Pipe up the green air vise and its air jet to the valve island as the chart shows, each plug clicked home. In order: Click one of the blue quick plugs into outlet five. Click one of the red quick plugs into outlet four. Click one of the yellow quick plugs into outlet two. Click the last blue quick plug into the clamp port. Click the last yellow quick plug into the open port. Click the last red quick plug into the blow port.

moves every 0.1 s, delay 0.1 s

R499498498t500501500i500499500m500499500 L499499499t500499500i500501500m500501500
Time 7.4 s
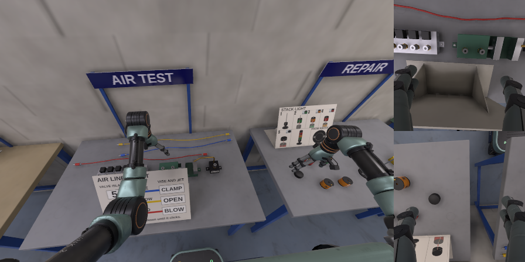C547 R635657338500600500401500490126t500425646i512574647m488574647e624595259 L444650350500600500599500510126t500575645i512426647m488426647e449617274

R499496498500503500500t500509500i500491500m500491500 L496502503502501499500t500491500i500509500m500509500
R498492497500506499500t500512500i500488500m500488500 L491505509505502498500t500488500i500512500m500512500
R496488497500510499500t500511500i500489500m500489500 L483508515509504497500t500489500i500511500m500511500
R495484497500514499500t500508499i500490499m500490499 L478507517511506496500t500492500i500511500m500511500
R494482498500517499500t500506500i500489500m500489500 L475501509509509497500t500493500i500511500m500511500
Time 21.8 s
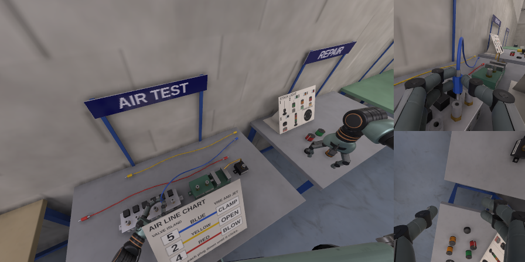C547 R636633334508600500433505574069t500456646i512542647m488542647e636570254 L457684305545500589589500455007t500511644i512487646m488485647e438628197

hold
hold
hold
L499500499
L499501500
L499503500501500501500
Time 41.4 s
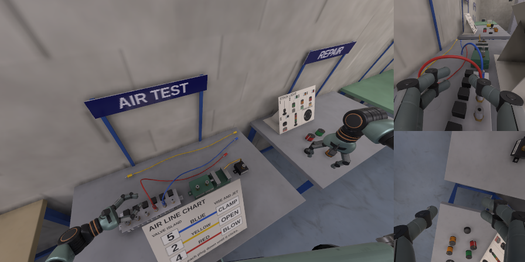C547 R636633334508600500433505574069t500456646i512542647m488542647e636570254 L427675307573528563562512423028t500524646i512478647m488478647e398618203

L467491542489505513500
L474492537490504512500
L481492530491503511500
L487493524493502510500
L490494518495502508500
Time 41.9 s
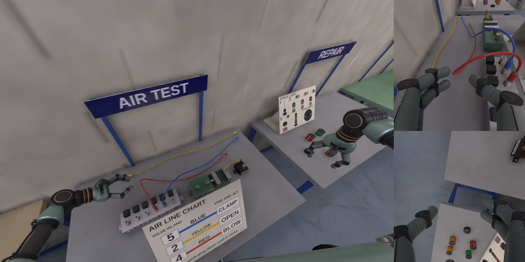C547 R637633334508600500433505574069t500456646i512542647m488542647e636569254 L414671325568553550554510416028t500523646i512478647m488478647e392617221

L495497509
hold
hold
hold
R500501498 L499501499
R500506498e499509500 L499506499e500507501
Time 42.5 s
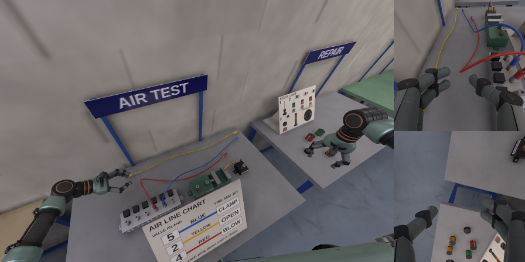C547 R637634334508600500433505574069t500456646i512542647m488542647e636570254 L413671328567556548552510416028t500523646i512478647m488478647e393618225

R499513498e500516500 L500513499e500515500
R499520499e500522500 L500520499e500521500
R500525499e499528500 L500525499e502524502
R500526498e498530500 L500526499e503524503
R500522498e499526500 L500522499e502522502
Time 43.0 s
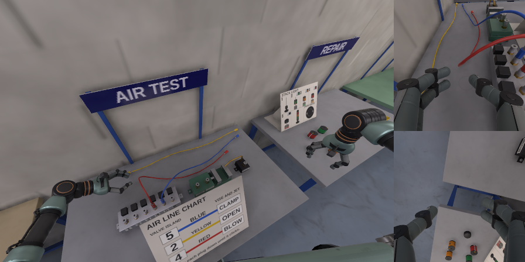C547 R637635334508600500433505574069t500456646i512542647m488542647e636571254 L413673328567556548552510416028t500523646i512478647m488478647e393618225

R499520498e499523500 L500520499e501521501
R499518499e500521500 L500519499e500521501
R499519499e500522500 L499521499e500522501
R500519499e500522500 L499520499e500522501
R500519498e500522500 L500519499e500521500
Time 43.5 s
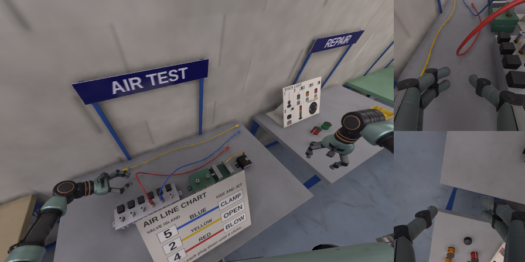C547 R636635334508600501433505574069t500456646i512542647m488542647e636572254 L413673328567556549552510416028t500523646i512478647m488478647e393618225

R500519498e500521500 L500519499e500521500
R500517498e501518500 L500517499e498520499
R499510499e501511500 L500510499e497515499
R499503498
hold
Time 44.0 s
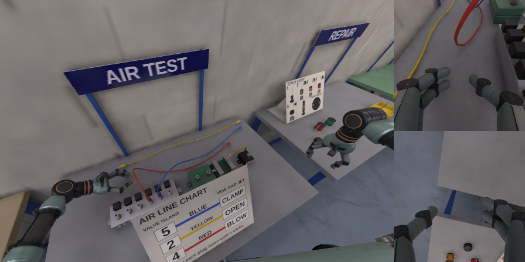C547 R636633334508600501433505574069t500456646i512542647m488542647e636569254 L413671328567556549552510416028t500523646i512478647m488478647e392617224

R500499498
hold
hold
L497500503498501503500
L494500508495501506500
